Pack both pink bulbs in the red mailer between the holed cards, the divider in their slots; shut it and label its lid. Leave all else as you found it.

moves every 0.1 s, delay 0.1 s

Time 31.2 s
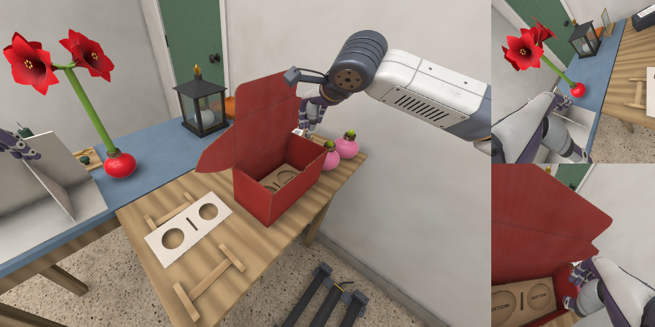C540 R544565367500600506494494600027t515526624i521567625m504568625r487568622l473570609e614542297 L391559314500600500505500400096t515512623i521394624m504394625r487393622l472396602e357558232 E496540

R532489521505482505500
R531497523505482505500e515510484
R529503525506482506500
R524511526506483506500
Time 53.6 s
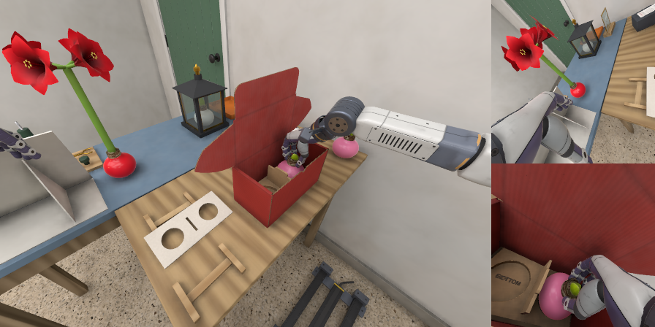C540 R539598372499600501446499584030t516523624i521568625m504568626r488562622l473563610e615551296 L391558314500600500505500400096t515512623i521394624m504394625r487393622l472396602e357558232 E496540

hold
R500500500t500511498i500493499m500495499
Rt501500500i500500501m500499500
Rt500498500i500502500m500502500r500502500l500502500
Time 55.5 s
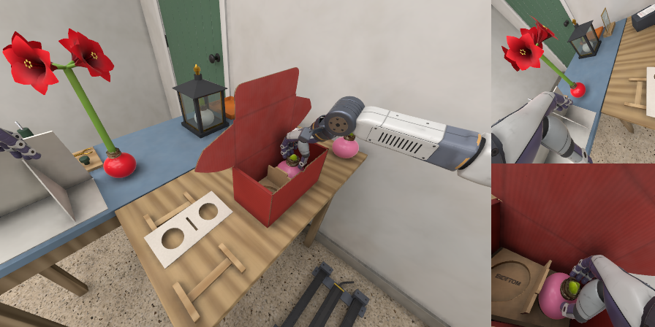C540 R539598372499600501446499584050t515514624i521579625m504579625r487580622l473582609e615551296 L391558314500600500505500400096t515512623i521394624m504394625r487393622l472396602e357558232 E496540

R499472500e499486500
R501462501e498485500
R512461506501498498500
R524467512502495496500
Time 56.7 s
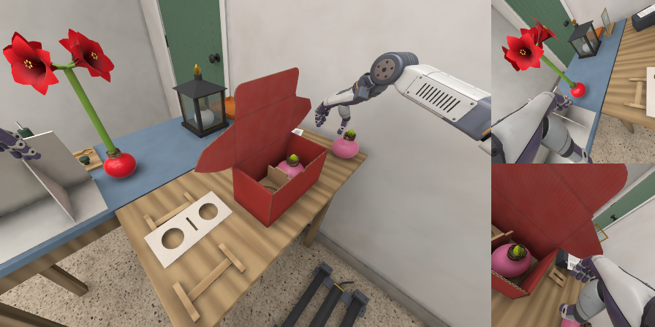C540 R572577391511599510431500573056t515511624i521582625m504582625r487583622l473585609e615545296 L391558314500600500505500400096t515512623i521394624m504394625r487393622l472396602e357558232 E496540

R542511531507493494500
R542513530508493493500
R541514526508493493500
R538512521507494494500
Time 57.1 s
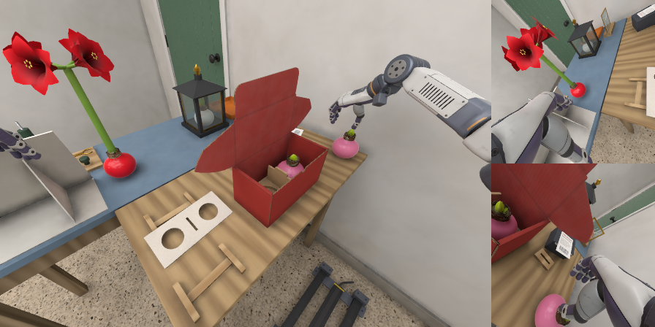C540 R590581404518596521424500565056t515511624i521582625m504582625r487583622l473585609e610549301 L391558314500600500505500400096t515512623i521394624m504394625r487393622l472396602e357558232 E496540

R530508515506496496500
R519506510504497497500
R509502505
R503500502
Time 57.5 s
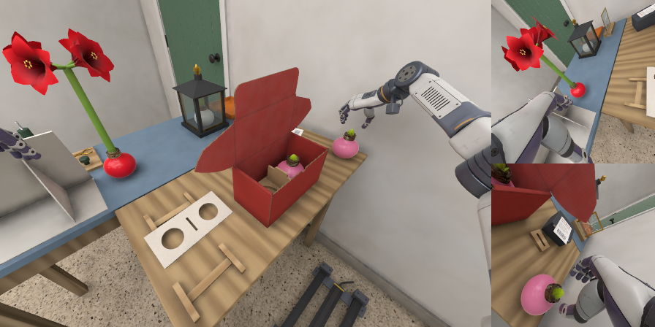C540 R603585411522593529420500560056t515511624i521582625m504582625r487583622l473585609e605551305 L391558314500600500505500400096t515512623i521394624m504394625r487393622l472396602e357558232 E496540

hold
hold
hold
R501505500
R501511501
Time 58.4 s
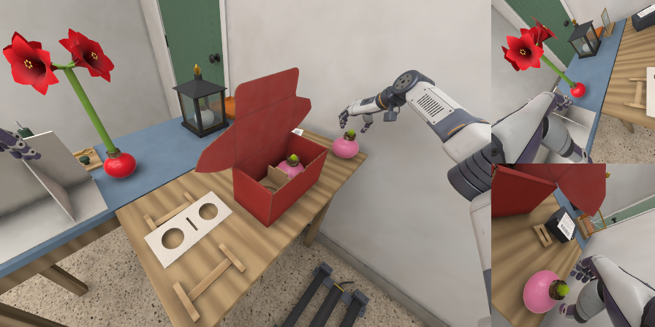C540 R604592412522593530420500560056t515511624i521582625m504582625r487583622l473585609e605554306 L391558314500600500505500400096t515512623i521394624m504394625r487393622l472396602e357558232 E496540

R500518500
R500514500
R500508500
R500503500
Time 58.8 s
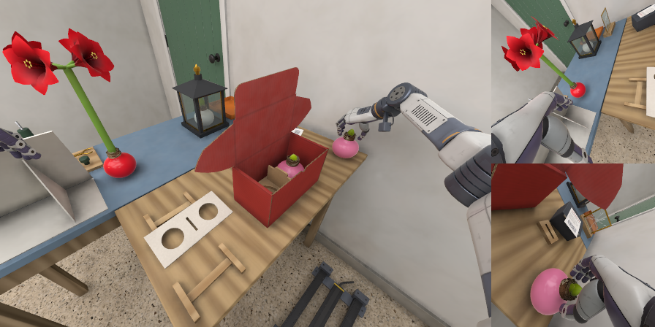C540 R604599412522593530420500560056t515511624i521582625m504582625r487583622l473585609e605557305 L391558314500600500505500400096t515512623i521394624m504394625r487393622l472396602e357558232 E496540

hold
hold
Rt500506500i500495500m500495500r500495500l500494500
hold
Ri500495500r500495500l500494500
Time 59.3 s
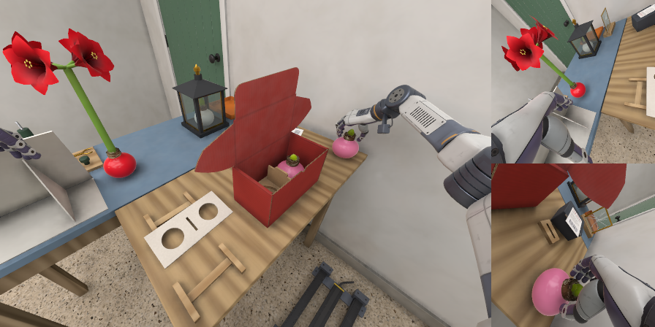C540 R604600412522593530420500560054t515512624i521581625m504581625r487582622l473584609e605557305 L391558314500600500505500400096t515512623i521394624m504394625r487393622l472396602e357558232 E496540

Rt500504500i500495500m500495500r500495500l500494500
Rt500504500i500495500r500494500l500494500
Ri500495500m500496500r500494500l500494500
Rt500504500i500495500m500496500r500494500l500495500
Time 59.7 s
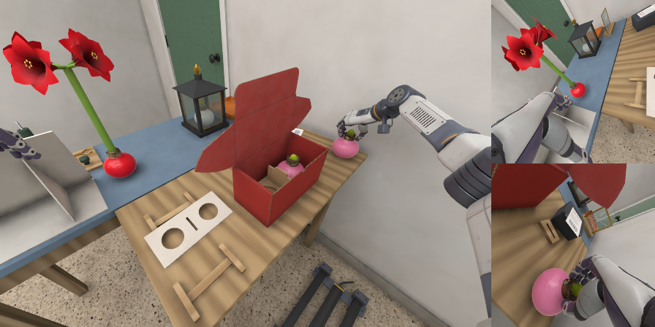C540 R604600412522593530420500560041t515518624i521574625m504575625r487575622l473575609e605557305 L391558314500600500505500400096t515512623i521394624m504394625r487393622l472396602e357558232 E496540

Rt500504500i500495500m500496500r500494500l500495500
Rt500504500i500498500m500496500r500494500l500495500
Rt499500500i500501500m500496500r500494500l500495500
Rm500496500r500494500l500495500
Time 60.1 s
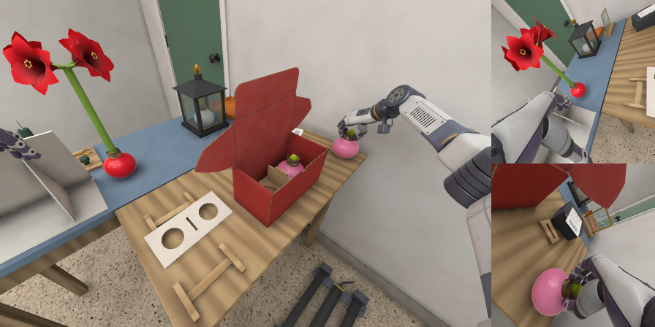C540 R604600412522593530420500560034t515521625i521570626m504570625r487567622l472568609e605557305 L391558314500600500505500400096t515512623i521394624m504394625r487393622l472396602e357558232 E496540

Rt500506499i500496499m501500500r500499500l500499500
Rt501515497i499492498m501498499l500501500
Rt501515497
Rt501516497i499492499m500496499
Rt501516496i500491498
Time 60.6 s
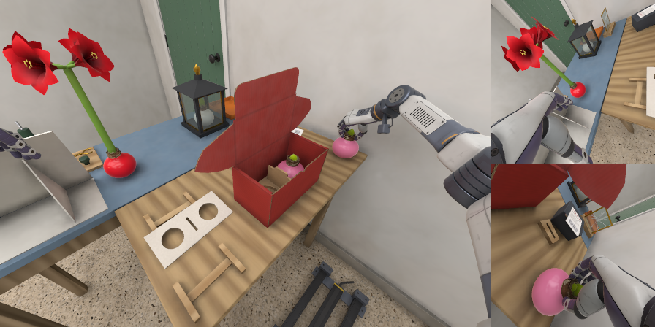C540 R604600412522593530420500560032t515523624i521570625m504570625r487564622l472566609e605557305 L391558314500600500505500400096t515512623i521394624m504394625r487393622l472396602e357558232 E496540

Ri500490498m500495498
hold
Rt502516496m500494498
R500499500
R500493500t502518496i499489498
R500485500
R499471500t501519495i499488497
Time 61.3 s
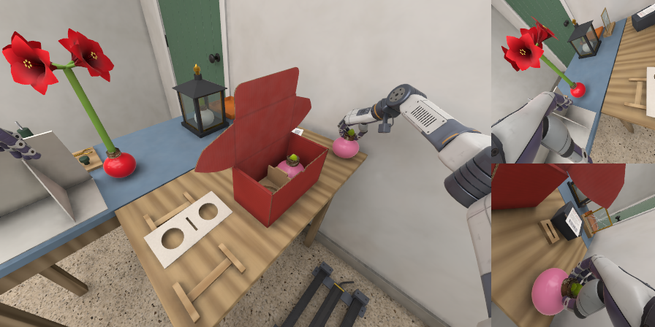C541 R604599412522593530420500560031t517524624i522571626m504570625r487565622l472566609e605557305 L391558314500600500505500400096t515512623i521394624m504394625r487393622l472396602e357558232 E496540

R497460498501501499500t500521494i499486496m500493498
R487454493501505499500i499485496
R476454487501508499500e518478485
R467457481501508500500e520478481
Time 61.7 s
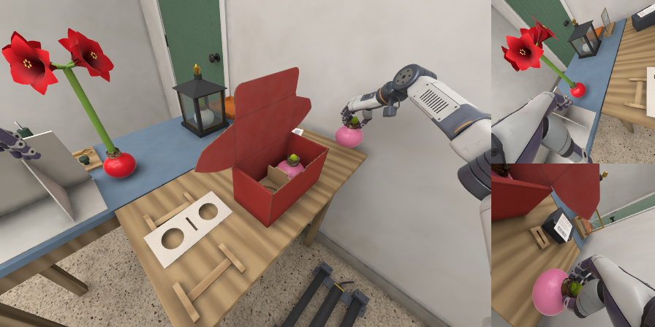C541 R601584410524592529423500563030t516525624i521570626m503569625r487565622l472566609e607551304 L391558314500600500505500400096t515512623i521394624m504394625r487393622l472396602e357558232 E496540

R464462477501507500500
R462466474500507500500
R461468473500506500500
R460470470500506500500
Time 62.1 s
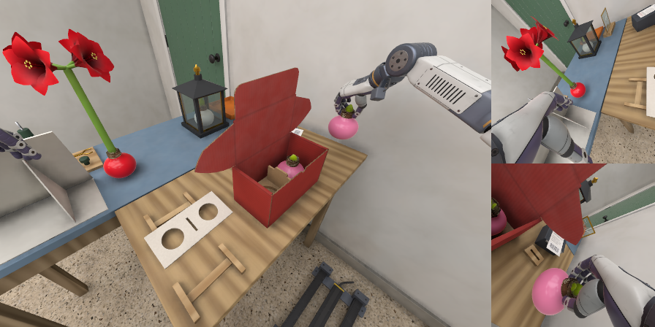C540 R587569401528592527430500571030t516525624i521570626m503569625r487565622l472566609e613544297 L391559314500600500505500400096t515512623i521394624m504394625r487393622l472396602e357558232 E496540

R459473469500505501500
R459477467500505501500e502486494
R459481466500505500500e500484495
R458485465499504500500e498485497
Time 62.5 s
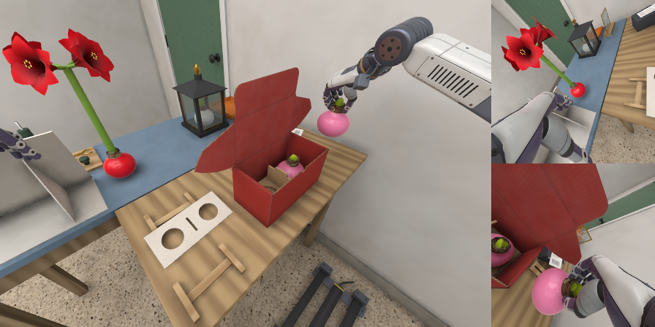C540 R570560388530592526435500576030t516525624i521570626m503569625r487565622l472566609e616538294 L391558314500600500505500400096t515512623i521394624m504394625r487393622l472396602e357558232 E496540

R457488465499504501500e496488500
R456492466499504501500e493489503
R456495466500504500500t499521493e491489505
R455499467500503500500e487488508
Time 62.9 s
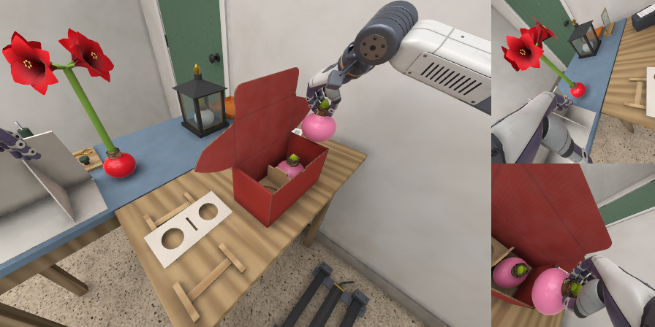C540 R552556374531592524440500580030t516525624i521570626m503569625r487565622l472566609e614533293 L391558314500600500505500400096t515512623i521394624m504394625r487393622l472396602e357558232 E496540

R454501468499503500500e484487510
R453504468499503501500
R453505470
R456506472500502500500
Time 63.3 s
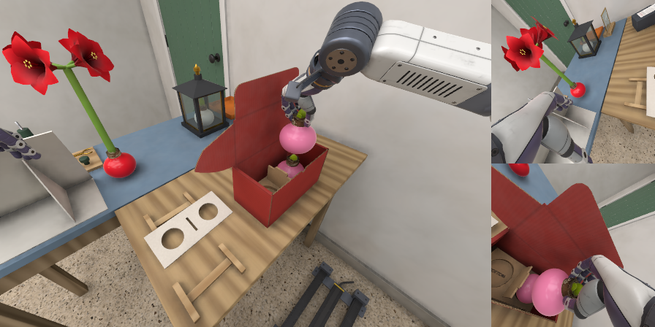C540 R533557361531592522443499582030t515525624i521570626m503570625r487565622l472566609e608528297 L391558314500600500505500400096t515512623i521394624m504394625r487393622l472396602e357558232 E496540

R459506475499502500500
R469504482e478491511
R480502488500501500500e485492506
R491500494e493495502
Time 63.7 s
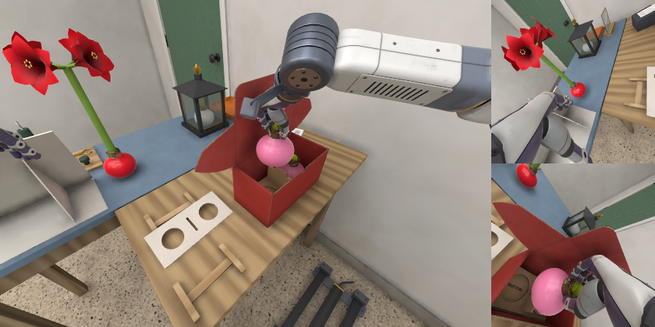C540 R518560352532593521445500584030t515525624i521570626m503570626r487565622l472566609e598525303 L391559314500600500505500400096t515512623i521394624m504394625r487393622l472396602e357558232 E496540

Rt501520494m501492497
R500499500
hold
hold
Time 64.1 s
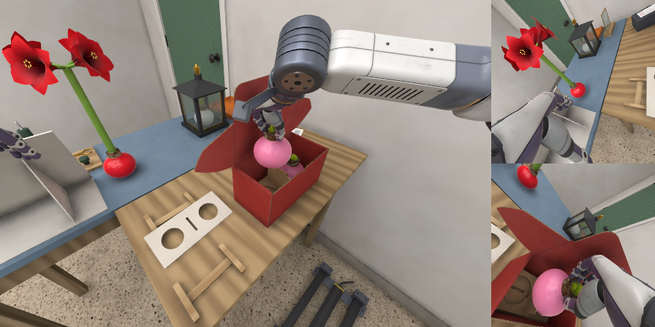C540 R517560352532592521445500584030t515525624i521570626m504570625r487565622l472566609e596523304 L391558314500600500505500400096t515512623i521394624m504394625r487393622l472396602e357558232 E496540

hold
R500506498500500501500
R500515498
R500529499
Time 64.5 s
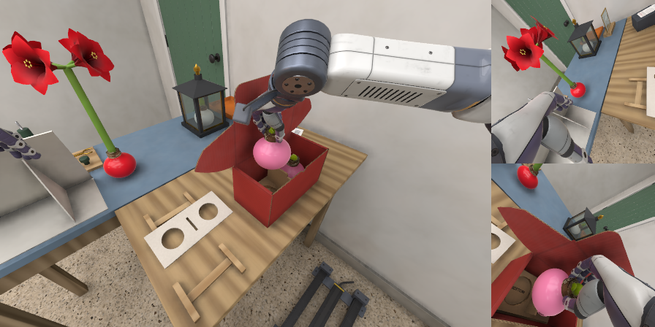C540 R517562351531593521445499584030t515525624i521570626m504570625r487565622l472566609e596524304 L391558314500600500505500400096t515512623i521394624m504394625r487393622l472396602e357558232 E496540

R499538500
R499544499e501518506
R499545499e501518506
R500543499e500519506
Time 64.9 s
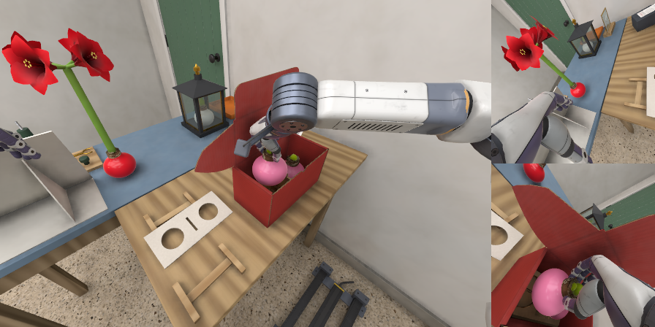C540 R516578351531593521445499584030t515525624i521570626m504570625r487565622l472566609e597531306 L391558314500600500505500400096t515512623i521394624m504394625r487393622l472396602e357558232 E496540

R500540499e499520506
R500530499e499515504
R499521499e499510503
R499514499e499507502
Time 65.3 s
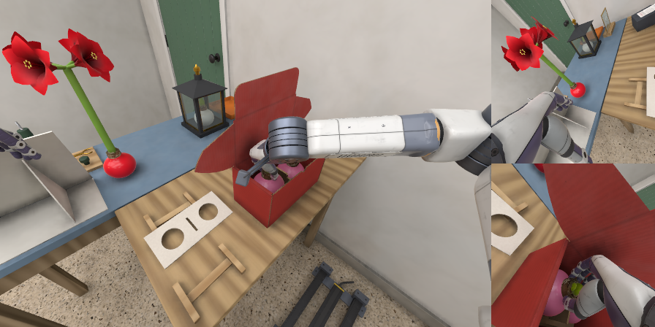C541 R516594351531593521445499584030t515525624i521570626m504570625r487565622l472566609e597538308 L391559314500600500505500400096t515512623i521394624m504394625r487393622l472396602e357558232 E496540

R500511499e498507502
R500506499e499504501
hold
hold
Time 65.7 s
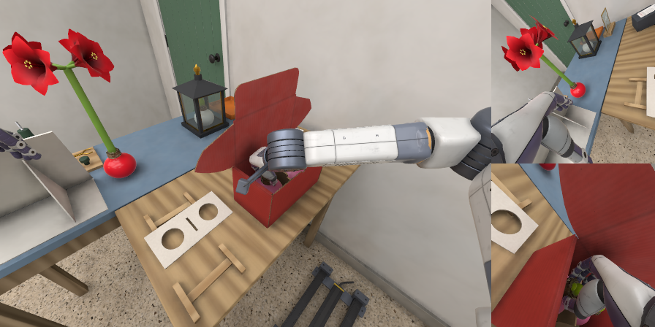C540 R516598351531593521445499584030t515525624i521570626m504570625r487565622l472566609e597541309 L391559314500600500505500400096t515512623i521394624m504394625r487393622l472396602e357558232 E496540

hold
R500500500t500515497i499489498m501494498
Rt500505499i500496499m500498499
Rt500499500i500501500m500501500r500501500l500501500
Rt500498500i500504500m500504500r500504500l500504500
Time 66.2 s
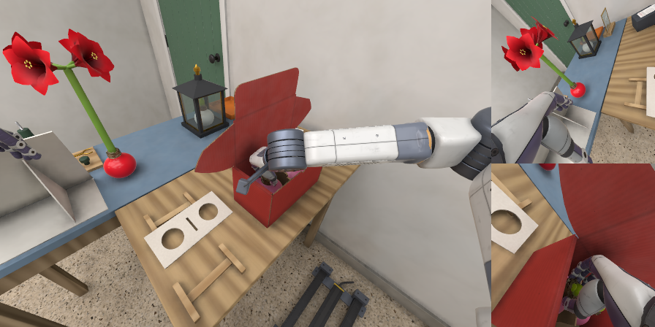C540 R516598351531593521445499584032t515523624i521570626m504570625r487565622l472566609e597541309 L391559314500600500505500400096t515512623i521394624m504394625r487393622l472396602e357558232 E496540

Rt500496500i500506500m500505500r500506500l500506500
Rt500491500i500509500m500509500r500514500l500514500
Ri500506500m500507500r500511500
Rt500495500r500508499
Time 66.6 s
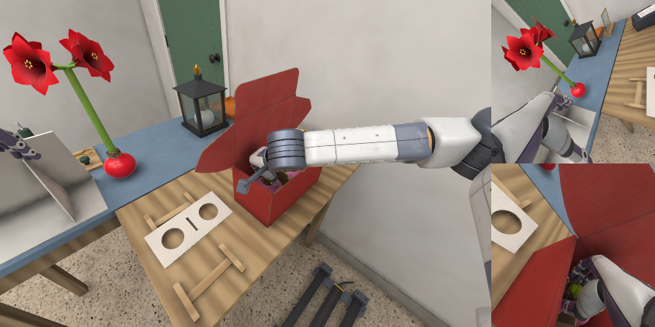C540 R516598351531593521445499584046t515517624i521578626m504577625r487575622l472577609e597541309 L391559314500600500505500400096t515512623i521394624m504394625r487393622l472396602e357558232 E496540

Rt500499500
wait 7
Lm500501500
Li498500500m500515500r500508501l500501501
Li496500500m500547485r500538496l502520507
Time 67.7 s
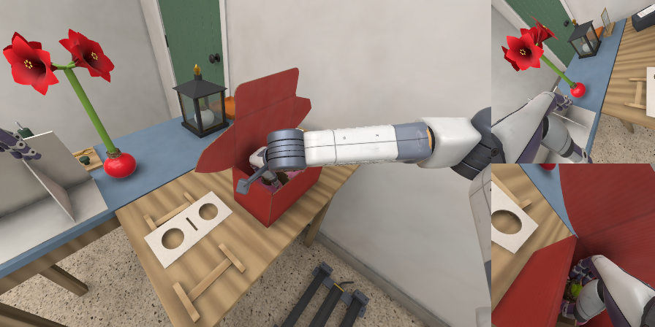C540 R516598351531593521445499584051t515514624i521579626m504580625r487580621l472581609e597541309 L391559314500600500505500400096t515512623i521394624m504395625r487393622l472396602e357558232 E496540

Li495500500m501555465r502563471l505552498
Lm502542453r502554450l507563471
Li498500500m502518464r502527451l505542452
Lr501505473l502513461
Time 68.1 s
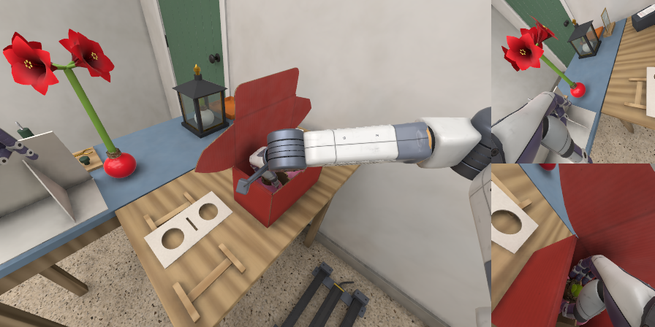C540 R516598351531593521445499584051t515514624i521579626m504580625r487580621l472581609e597541309 L391559314500600500505500400072t515512623i516396624m505454585r489459584l478457589e357558232 E496540

Ll500500482
Lr501500498
R500496500 L502503500500501500500t500489501i500511501m500500499r500500498l501500498
R500490500 L506508500500503500500
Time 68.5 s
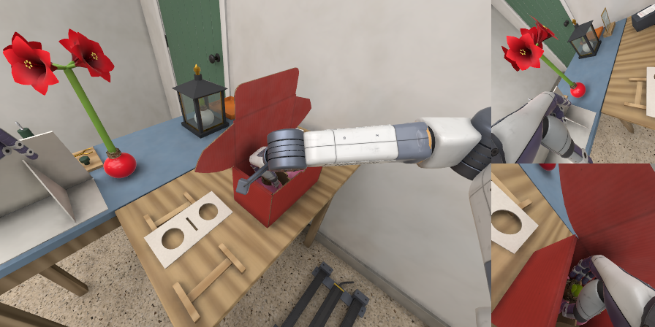C540 R516598351531593521445499584051t515514624i521579626m504580625r487580621l472581609e597541309 L391559314500600500505500400071t515512623i516395624m506457575r490460568l478462561e357558232 E496540

R500481500 L514517499501507500500t500487501i500513500
R500471500 L522527499501512499500t500490496i499513489
R502463501499501501500e504480493 L528534499501515499500t500488490i500514484
R504458501498503504500 L532538500501517500500t501487483i501511484
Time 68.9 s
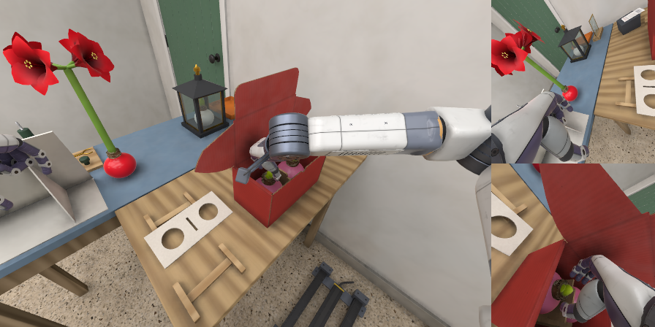C540 R516589351531593521446499584051t515514624i521579626m504580625r487580621l472581609e597538308 L398567314501600501493501400044t515495623i515416620m506456574r490460566l479461560e358566234 E496540

R511458501497506508500 L535540501501518500500i502509492
R521461501495508512500 L538540502501519500500t501490491i501503497
R528466502494509513500 L538539502501519501500t499496497i500504500
R531469503493510513500 L539538502500519501500t500497499i500502500
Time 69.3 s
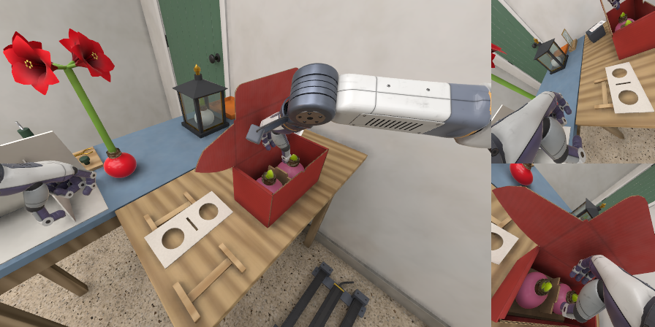C540 R522573351520597514453497588051t515514624i521579626m504580625r487580621l472581609e603532303 L413583314501600502467502406026t517482607i517425607m506456574r490460566l479461560e361578235 E496540

R530472504493510512500 L539537500500518501500i500503500
R528476504493509511500e520499481 L539536499500518501500t501494499i501507498m500500498r500499498l500500498
R523481503494507509500 L539535497500517501500t500499500i500502500m500501500r500499500l500500499
R516488502496505506500 L536532497500516501500t500495499i501504499m500500498r500500498l500500499
